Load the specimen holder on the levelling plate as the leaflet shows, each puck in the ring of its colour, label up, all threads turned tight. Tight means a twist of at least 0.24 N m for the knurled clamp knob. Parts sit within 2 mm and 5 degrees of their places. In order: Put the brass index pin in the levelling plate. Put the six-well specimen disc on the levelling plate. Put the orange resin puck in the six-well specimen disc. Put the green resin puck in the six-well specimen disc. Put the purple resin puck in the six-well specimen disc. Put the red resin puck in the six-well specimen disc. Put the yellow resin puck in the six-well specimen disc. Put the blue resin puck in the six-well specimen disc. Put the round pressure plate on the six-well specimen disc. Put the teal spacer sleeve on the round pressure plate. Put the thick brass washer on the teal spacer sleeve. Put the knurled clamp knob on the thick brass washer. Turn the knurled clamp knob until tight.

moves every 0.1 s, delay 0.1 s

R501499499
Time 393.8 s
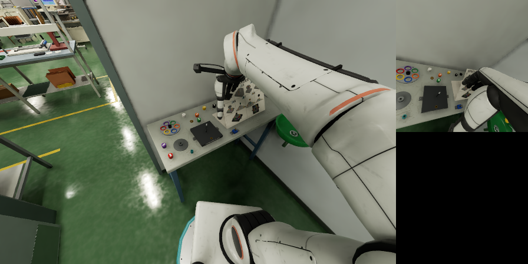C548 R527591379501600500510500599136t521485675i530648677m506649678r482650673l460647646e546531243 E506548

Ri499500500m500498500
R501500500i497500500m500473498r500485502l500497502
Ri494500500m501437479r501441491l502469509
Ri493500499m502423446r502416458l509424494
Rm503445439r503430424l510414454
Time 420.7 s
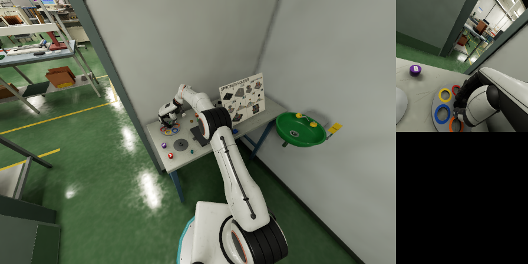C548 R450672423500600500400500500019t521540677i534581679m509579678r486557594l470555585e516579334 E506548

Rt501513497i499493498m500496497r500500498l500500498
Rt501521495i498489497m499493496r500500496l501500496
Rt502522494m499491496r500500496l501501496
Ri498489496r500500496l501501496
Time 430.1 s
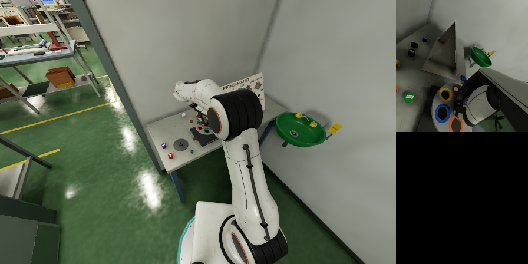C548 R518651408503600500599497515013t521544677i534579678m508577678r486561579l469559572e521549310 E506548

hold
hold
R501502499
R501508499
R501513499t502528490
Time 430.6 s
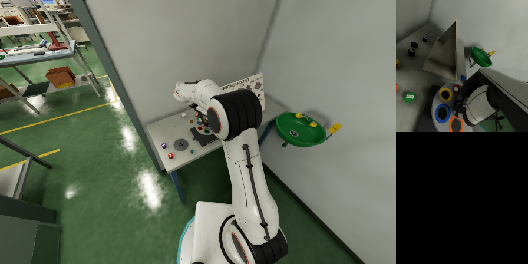C548 R518652408503600500599497515013t521544677i534579678m508577678r486561579l469559572e521549310 E506548

R501515499
R501513499
R501508498
R501503498
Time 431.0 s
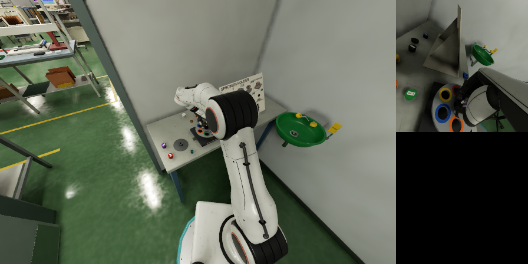C548 R518659408503600500599497515013t521544676i534580678m508577678r486561579l469559572e520551312 E506548

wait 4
R501498499
R501499500
R501500500
R501501499
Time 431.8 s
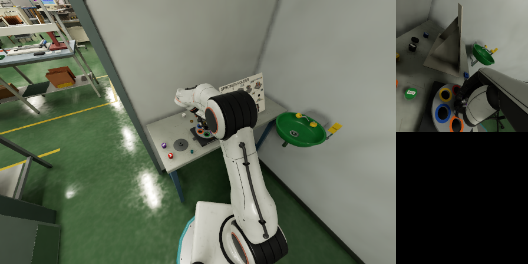C548 R518660408503600500599497515013t521544676i534580678m508577678r486561579l469559572e520551313 E506548

R501501499
R501501499
R500501499
R501502499
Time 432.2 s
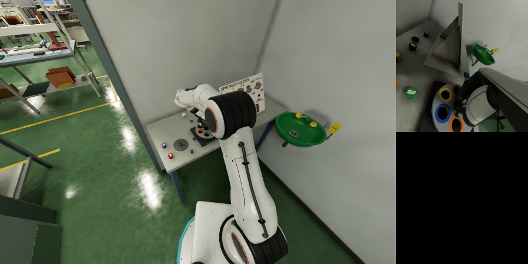C548 R518661409503600500599497515013t521544676i534579678m508577678r486561579l469559572e520552313 E506548

R501503499
R501503499
R501503499
R501503499
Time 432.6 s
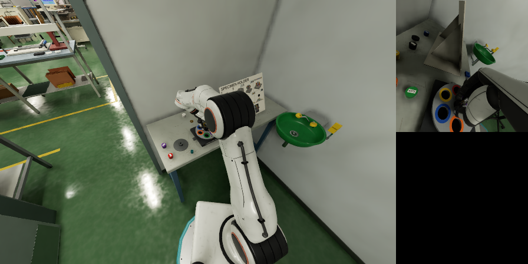C548 R518663409503600500599497515013t521544676i534580678m508577678r486561579l469559572e520552314 E506548

R501503499
R501503499
R501503499
R501502499
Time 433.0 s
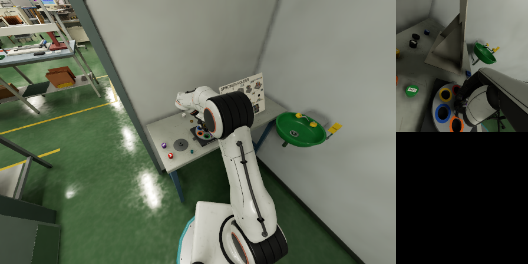C548 R518666409503600500599497515013t521544676i534579678m508577678r486561579l469559572e519553315 E506548

R501502498
hold
hold
R500500499t501518495i498489496m500493497
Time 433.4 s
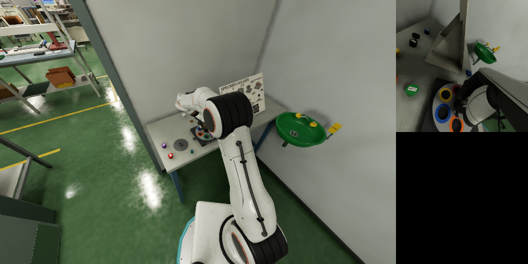C548 R518667409503600500599497515013t521544676i534580678m508577678r486561579l469559572e519553315 E506548

Rt500504499i500497499m500498499
Rt500499500i500501500m500501500
Rt500499500i499502500m500501500
R501500499t500498500i499502500m500502500
Rt500498500i500502500m500502500
Rt500494500i500509500m500510500r500499502l500499502
Rt500488500i500515499m500518499r501495505l501496504
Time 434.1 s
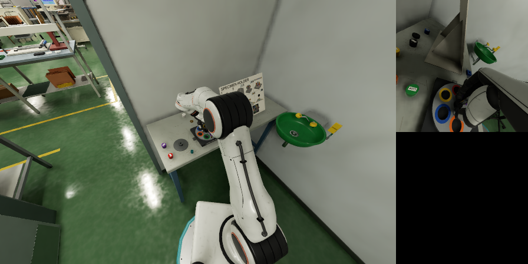C548 R518667409503600500599498515019t521541676i534583679m508580678r486561579l469559572e519553315 E506548

Rt500487500i500512500m500514500r500497508l501497507
Ri500506500r500499505l501499505
Rm501501500r500500504l501500503
Rt501498501r500500503l500501504
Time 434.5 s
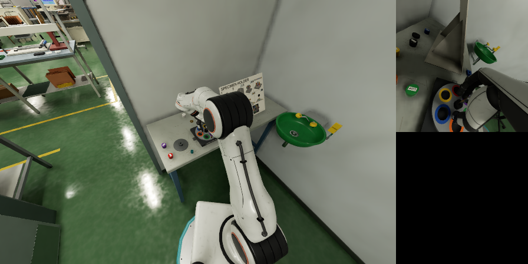C548 R518667409502600500599498515045t521530676i534596678m508596678r486558587l469556578e519553315 E506548

R501496499t501499501l500501504
R500489500500499500500t501500501r500500503l500500504
R500482502500496500500t500504500r500500503
R500482505500491500500t500506500r500500503
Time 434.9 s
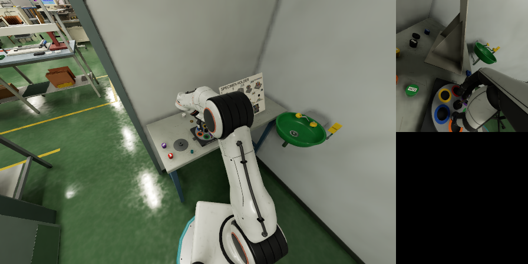C548 R518665409502600499599498516046t522529677i534596678m509596678r486557590l469557583e519553314 E506548

R500487509500486500500t500507500r500500503l501499501
R500493511500484500500
R500497510501485501500
R500499508501487501500
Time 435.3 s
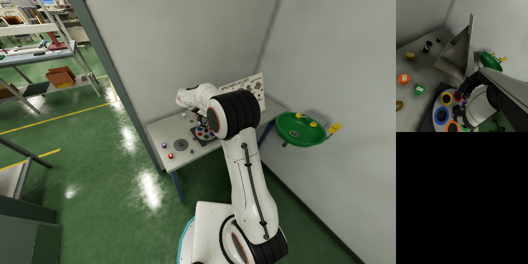C548 R517660413503600499593498537039t522536677i534596678m509596678r486557594l470555585e522549311 E506548

R500498506501490500500
R500499504501493500500
R501499502500495501500
hold
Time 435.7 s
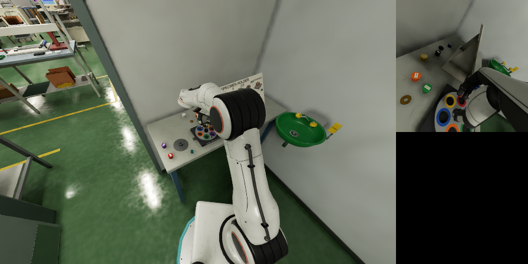C548 R517660416502600500587498549038t522536677i534596678m509596678r486557594l470555585e523548310 E506548

R501499499501500500500
hold
hold
Ri500501500
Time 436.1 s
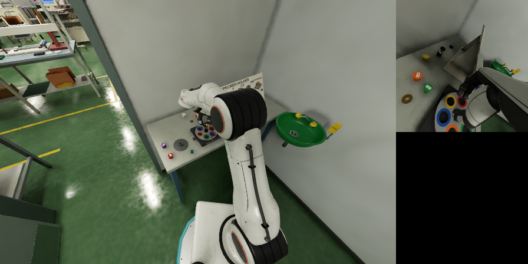C548 R517660416502600500586498550038t522536677i534596678m509596678r486557594l470555585e523548309 E506548

Rt499492501i499510502m499492495
Rt499475503i496527503m498475476
Rt499459500i494541500m499469452
Rt500458497i492535497m500475444
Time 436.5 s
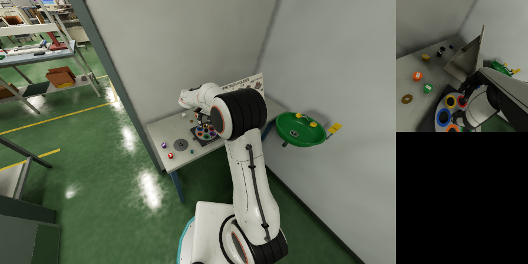C548 R517660416502600500586498550055t521520679i531616681m508577661r486557594l470555585e523548309 E506548

Rt501472496i492524495m501494460
Ri494511497m501498481
Rm501499492
Rm501499494
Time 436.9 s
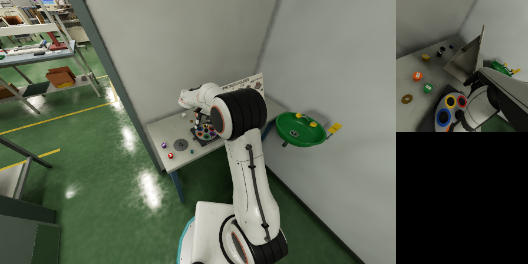C548 R517660416502600500586498550099t522485675i522648676m508562611r486557594l470555585e523548309 E506548

R501499500t500501501i500498501
R500499502500499500500t500507501i500493502m500501498
R499499505500497500500t500512501i500489501
R497499508500495500500i500488501
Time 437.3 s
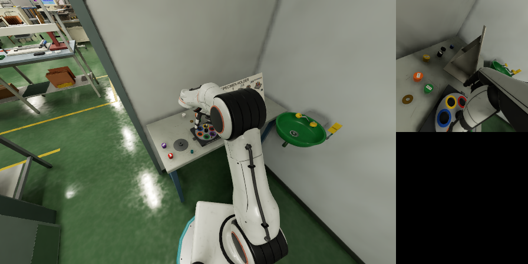C548 R517660417502600500586498551092t521489676i522643678m509562606r486557594l470555585e523548310 E506548

R496499510500494501500t500509500i500489500
R495499514500493501500t500505500i500488500
R494500517501491501500t500505500i500489500
R492500518501490501500t500507500i500489500
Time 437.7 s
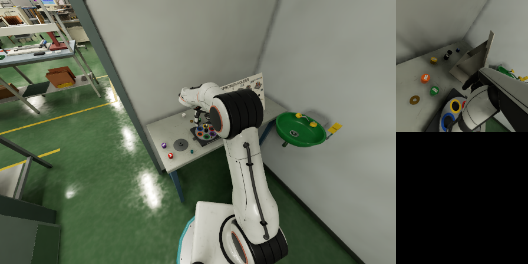C548 R514660423502600500580499560072t522501677i522627678m509562606r486557594l470555585e523550312 E506548

R493500518501490500500t500510500i500488500
R493499520501490500500t500511500i500489500
R493500520500489501500t500511500i500488500
R492499519501489501500t500510500i500488500
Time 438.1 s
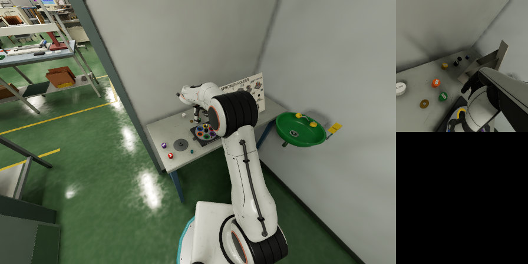C548 R510661433501600499568500573051t522514677i522611678m509562606r486557594l470555585e522554316 E506548

R493499519501490501500t500510500i500488500
R493499519501490501500t500510500i500494500
R493500519501490501500t500510500i500494500
R492500519501490501500t500511500
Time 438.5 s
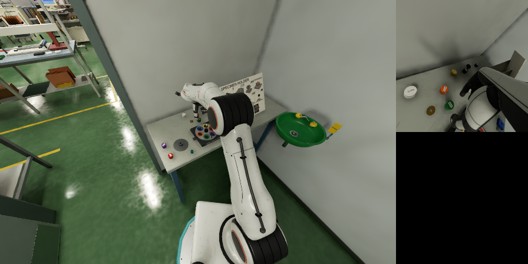C548 R507661441501600499557500582035t522524677i522600678m509562606r486557594l470555585e522556319 E506548

R492500519501490501500t500501500
R494500518501490501500t500509498i500489497m500500497r499500498l500501498
R495500516501491501500t499504500i499499500m499500500r499500500l500501500
R495500514501492501500i499502500m500500501l500500501
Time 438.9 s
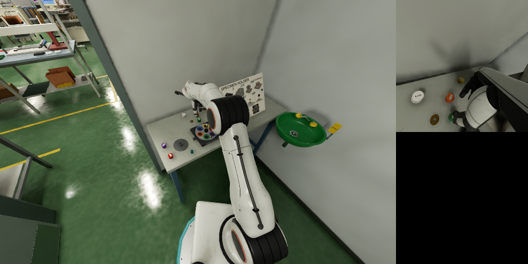C548 R504662449501600499544500590022t522533676i522592677m509562604r486557593l470556584e522561324 E506548

R495502512501493501500t500501500i500501500m500500501r500500501l500499501
R496502509501495501500t500501500i500502500
R498503505
R500503503501498500500l501500500
